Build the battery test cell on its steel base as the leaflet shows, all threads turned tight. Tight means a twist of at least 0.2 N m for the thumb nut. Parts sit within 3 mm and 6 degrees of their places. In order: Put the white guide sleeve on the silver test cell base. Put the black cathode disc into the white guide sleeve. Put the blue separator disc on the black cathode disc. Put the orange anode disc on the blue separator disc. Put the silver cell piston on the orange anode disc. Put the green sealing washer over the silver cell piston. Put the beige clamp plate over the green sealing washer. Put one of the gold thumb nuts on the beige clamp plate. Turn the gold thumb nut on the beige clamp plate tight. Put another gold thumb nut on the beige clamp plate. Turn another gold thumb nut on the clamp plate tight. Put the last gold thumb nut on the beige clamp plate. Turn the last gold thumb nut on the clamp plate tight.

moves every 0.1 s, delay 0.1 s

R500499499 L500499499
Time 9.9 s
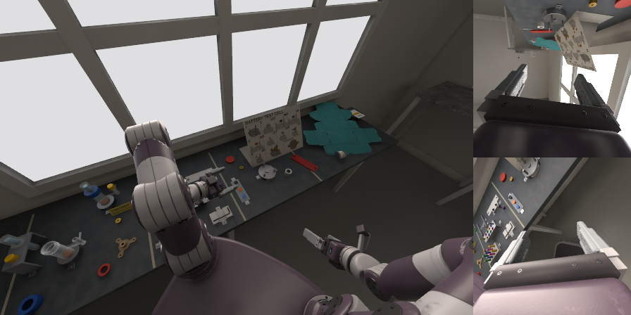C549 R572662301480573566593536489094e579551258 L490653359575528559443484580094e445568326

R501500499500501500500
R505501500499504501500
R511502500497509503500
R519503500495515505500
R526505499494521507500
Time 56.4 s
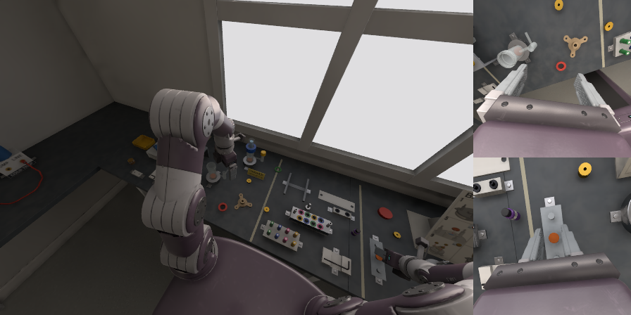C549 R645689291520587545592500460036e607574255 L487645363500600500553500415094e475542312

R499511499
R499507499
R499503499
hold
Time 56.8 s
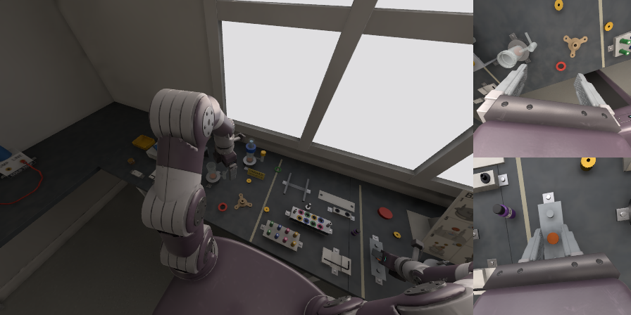C549 R645694290520587545592500460036e608579256 L487645363500600500553500415094e475542312

hold
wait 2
R499499500501500499485
hold
R499499499500500500500
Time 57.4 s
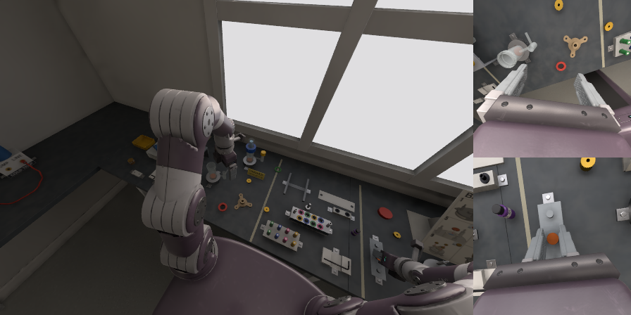C549 R645694291520586546592500460023e608579255 L487645363500600500553500415094e475542312

hold
hold
hold
R498492499
R499484499
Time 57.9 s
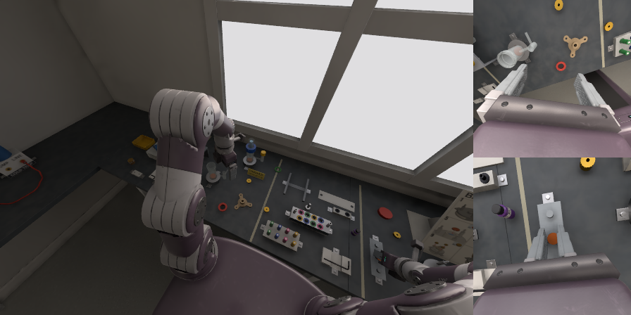C549 R645694290520587546592500460023e608579255 L487645363500600500553500415094e475542312

R504473498500503500500
R510466496500506500500
R521466493500507500500
R533470490500508500500
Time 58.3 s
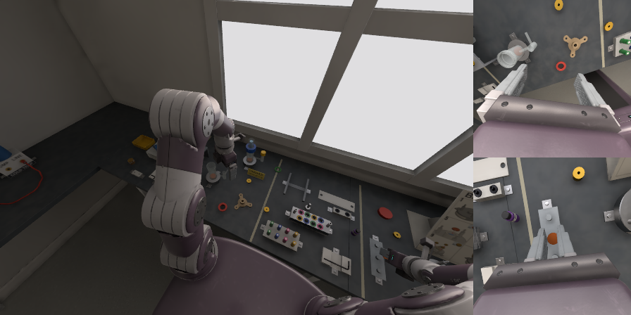C549 R647684290522587545590500456023e606571254 L487645363500600500553500415094e475542312

R542478487500507500500
R547485485500507500500
R548492484500506500500
R549495484500505499500
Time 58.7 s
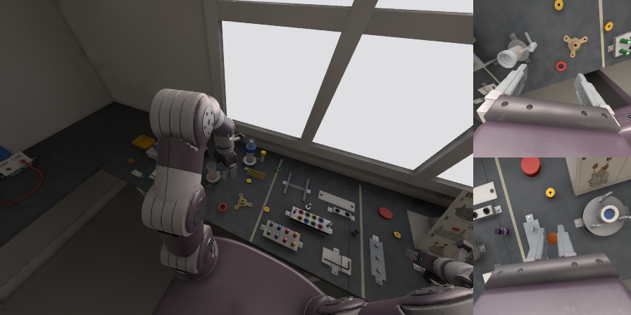C549 R664674285526587542585500447023e611566251 L487645363500600500553500415094e475542312

R549498485500505499500
R548500485500506499500
R543505486500507499500
R536509488500507498500
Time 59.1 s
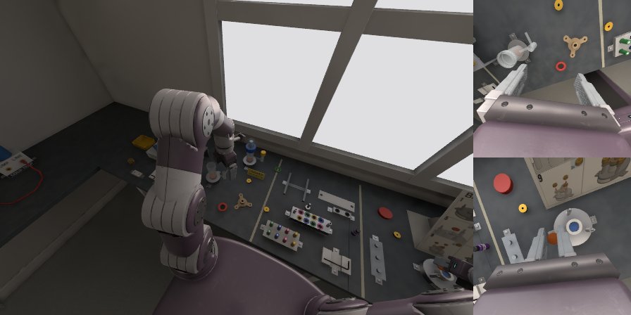C549 R685674279530587540581500441023e620573248 L487645363500600500553500415094e475542312

R523513493501506498500
R510514497501504499500
R502512499500503499500
R499509500
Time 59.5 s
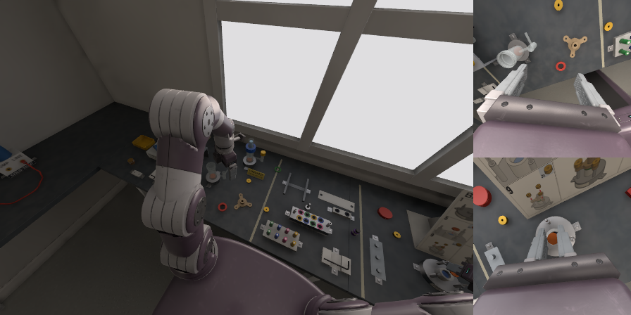C549 R695679276533586538576500435023e625582247 L486645363500600500553500415094e474542312

R498505501
hold
hold
R499498499
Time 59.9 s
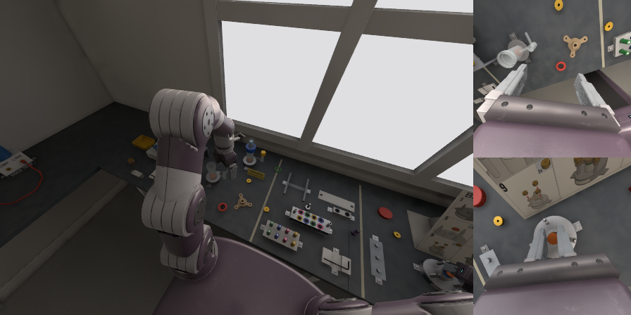C549 R695682276535586538575499434023e626584247 L486645363500600500553500415094e475542312

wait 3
R499502500
R499505499500499501500
R499506499
R499504499500500500500
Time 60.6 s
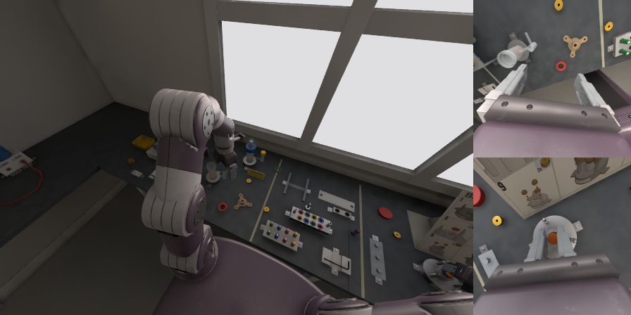C549 R695684276534586538575499434023e626585247 L487645363500600500553500415094e475542312

R499502500
hold
hold
hold
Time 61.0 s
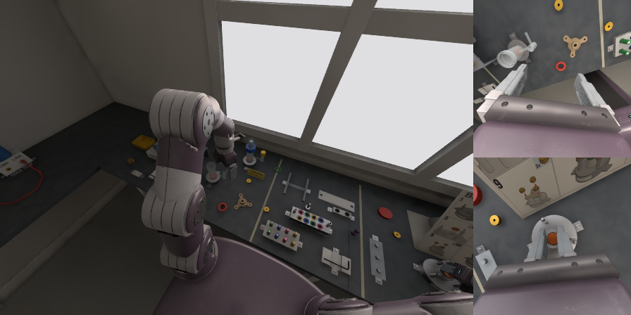C549 R696685276534586538575499434023e626586247 L486645363500600500553500415094e475542312

hold
R498498499500500500507
hold
hold
R499499500
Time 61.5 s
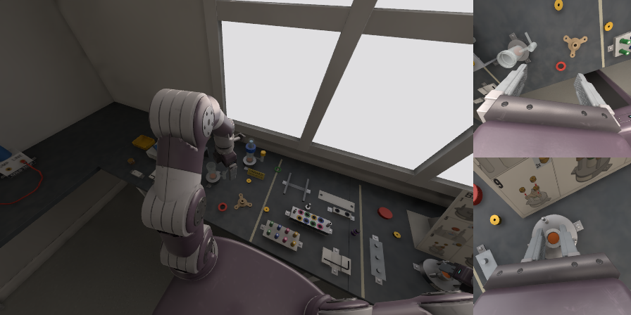C549 R695685275534586538575499434030e626586247 L486645363500600500553500415094e475542312

hold
hold
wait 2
R499491499
R498482500
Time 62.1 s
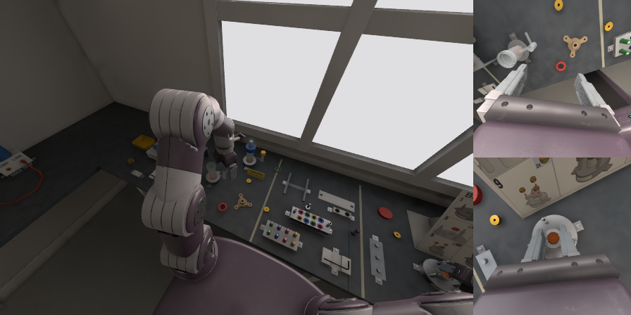C549 R695685276534586538575499434030e626586247 L486645363500600500553500415094e474542312

R493472503500496500500
R485466508500492500514
R472471516500490500500
R460480524500489500500
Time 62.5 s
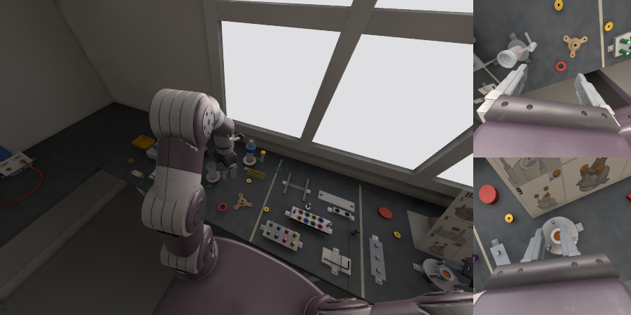C549 R692673278531586540580499439044e623578247 L486645363500600500553500415094e474542312

R454489529500490501500
R453494530500492501500
R453497529501492501500
R452498529501491500500
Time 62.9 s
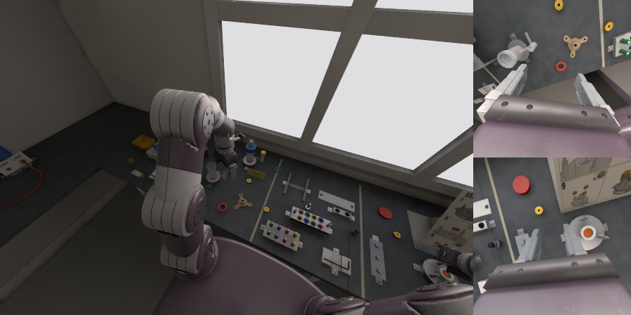C549 R674670290526586543587499450044e615568252 L487645363500600500553500415094e475542312

R452499529500490500500
R451500529500490501500
R451499529500490501500
R452499529500490501500
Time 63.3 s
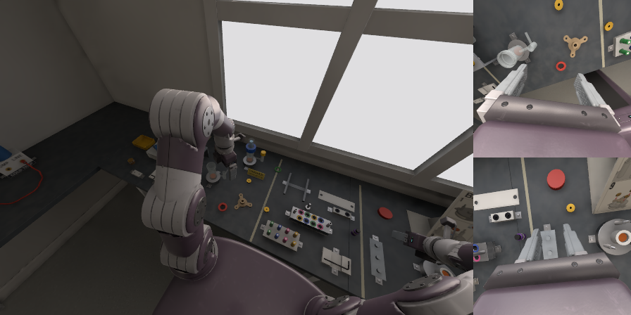C549 R654669302520586546593499462044e607563259 L487645363500600500553500415094e475542312

R452499529501490500500
R452500529501490500500
R452500529500490501500
R453499529500491501500
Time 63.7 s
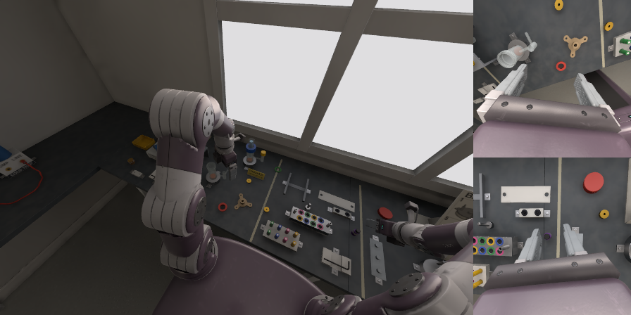C549 R635669314513586548597499475044e597560265 L487645362500600500553500415094e475542312

R453499529500491501500
R452499528501490500500
R452500528501490500500
R453500528500491501500
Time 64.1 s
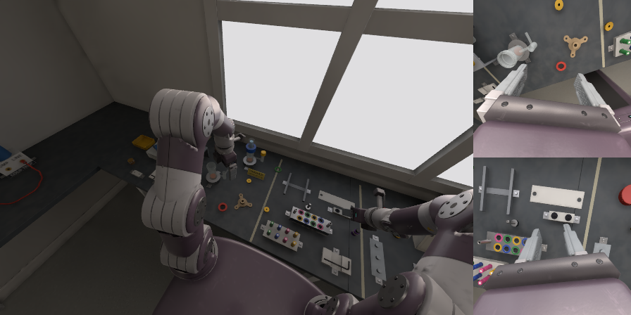C549 R615669326507587550599499488044e588559272 L487645362500600500553500415094e475542312

R453501528500492501500
R454502528501492501500
R457506526501491500500
R463510522500491500500
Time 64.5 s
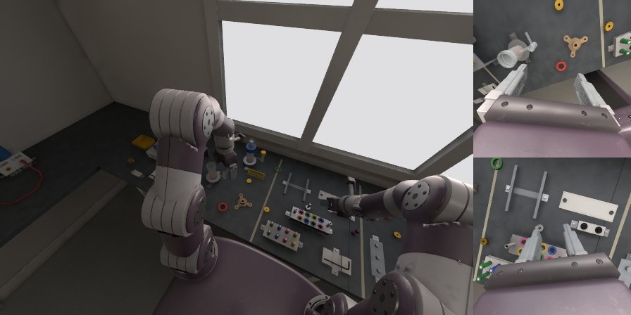C549 R596670338500587550600500500044e579560278 L487645362500600500553500415094e475542312

R474513515500491501500
R486514508501493501500
R494514502501496501500
R498511500
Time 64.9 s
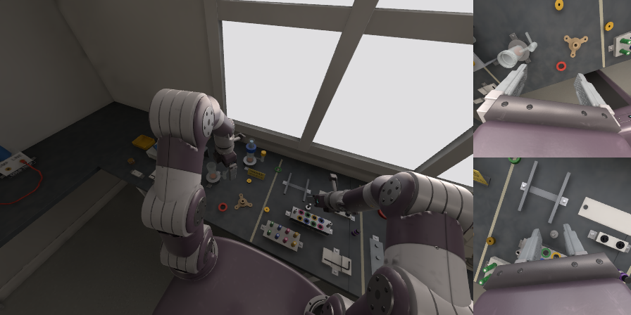C549 R587676344495587550599500511044e575565284 L487645362500600500553500415094e475542312

R499506499500499500500
hold
hold
hold
hold
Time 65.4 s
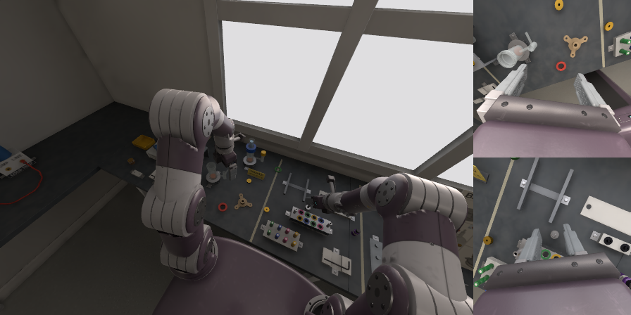C549 R587679344494587549599500512044e576567285 L487645362500600500553500415094e475542312

R500506498500501499478
R500513498
R500519498
R500521499
R500518499
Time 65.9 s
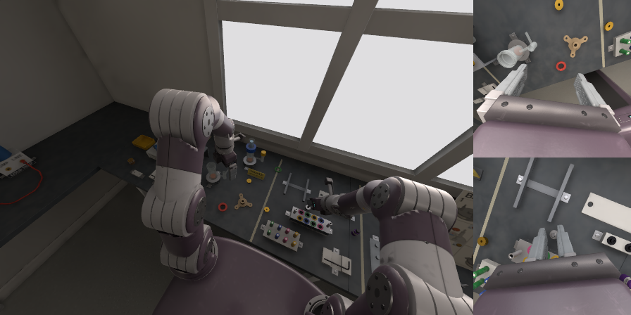C549 R587684344495587549599500511022e576572286 L487645362500600500553500415094e475542312

R500512499e501510503
R500505498e501505503
Re500501501
hold
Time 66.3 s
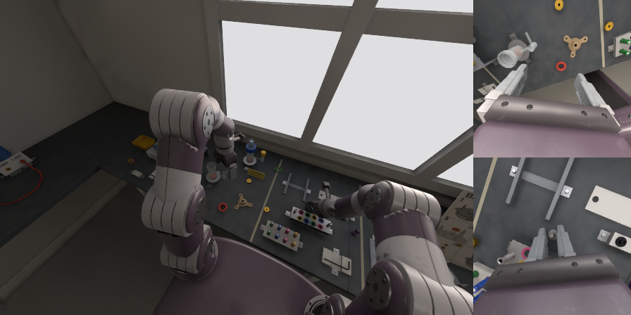C549 R587690343495587549599500511022e577577287 L487645362500600500553500415094e475542312

hold
hold
R499499500501500500486
hold
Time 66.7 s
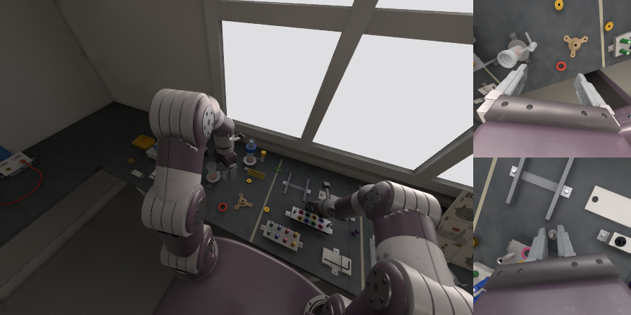C549 R587690343495587549599499511022e577577287 L487645362500600500553500415094e475542312

R500499499
hold
R500499499500500500497
R499499499500500500506
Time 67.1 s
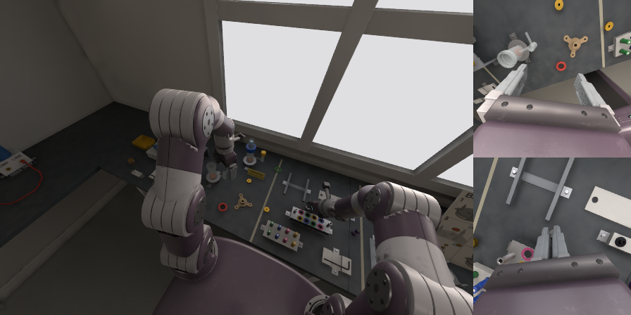C549 R587690344495586550599499511009e577577286 L487645362500600500553500415094e475542312

hold
hold
R500499499
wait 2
R500492499
R501483498500501500500
R505472496500504500500
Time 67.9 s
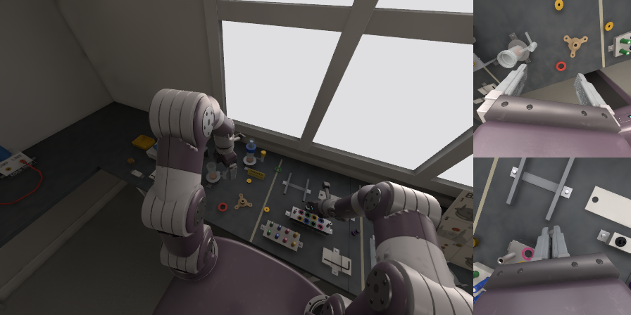C549 R586689343495586550599499511009e576576286 L487645362500600500553500415094e475542312

R511464492500508500500
R523465484500511500500
R534471477500511500500
R541480473500510500500
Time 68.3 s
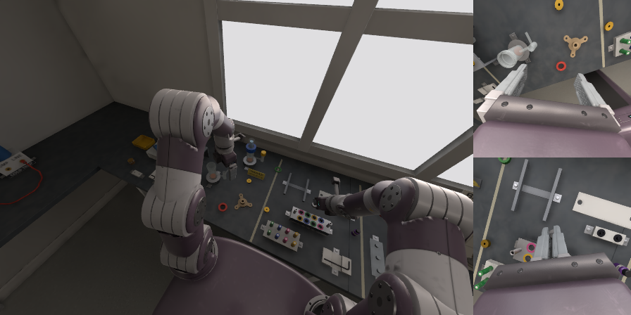C549 R592676340500586551600499501009e576565280 L487645362500600500553500415094e475542312

R545488471499509500500
R546494470499509500500
R546496469500509499500
R546496468500510499500
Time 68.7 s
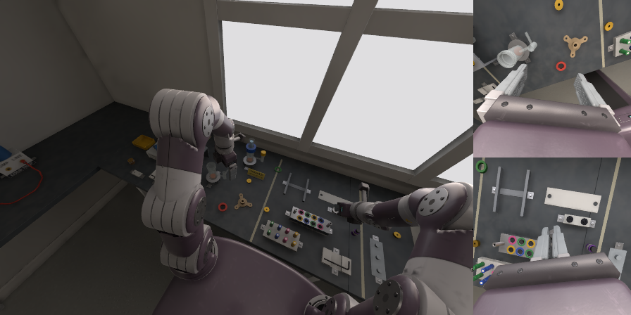C549 R610670329506586550599500488009e583559274 L487645363500600500553500415094e475542312

R546497468500510499500
R546498469500509500500
R547497469500509500500
R547497468499509499500
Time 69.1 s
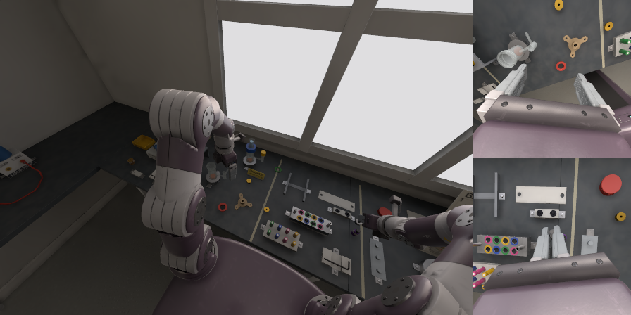C549 R629668317513586549597500475009e593559267 L487645362500600500553500415094e475542312

R546497468499509499500
R546497468500510499500
R546497469500510499500
R546497469500509500500
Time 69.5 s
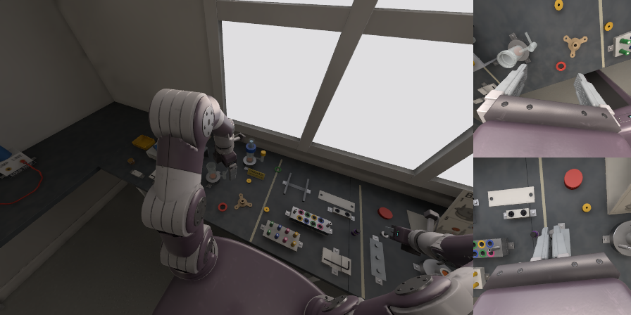C549 R648668304519586547593499463009e602560260 L487645362500600500553500415094e475542312

R547497468499509500500
R546497468499509499500
R546496469500509499500
R546497469500508499500
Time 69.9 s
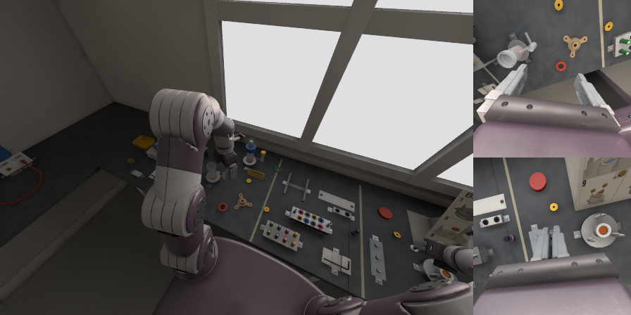C549 R668667291525586544587499451009e610563254 L487645363500600500553500415094e475542312

R545499469500508499500
R541504471500509499500
R537507474500509499500
R525511482499508499500
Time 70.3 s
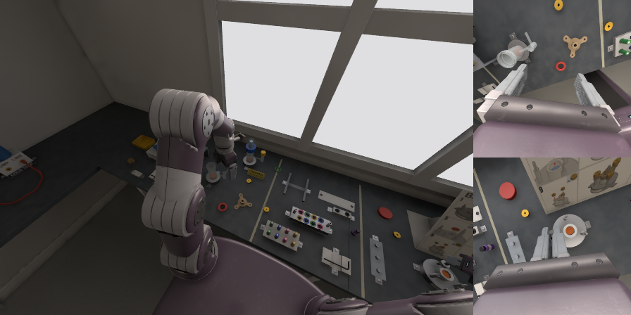C549 R687667279530586541581500441009e618570247 L487645363500600500553500415094e475542312

R513514490499507499500
R505513496500505499500
R501510499
R499505499
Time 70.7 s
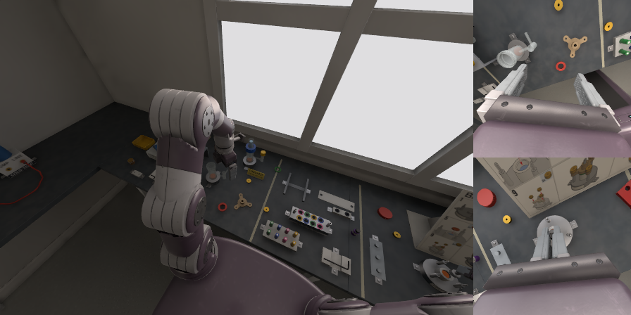C549 R694673274534586538575499434009e622576246 L486645363500600500553500415094e474542312

hold
hold
hold
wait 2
R499503501
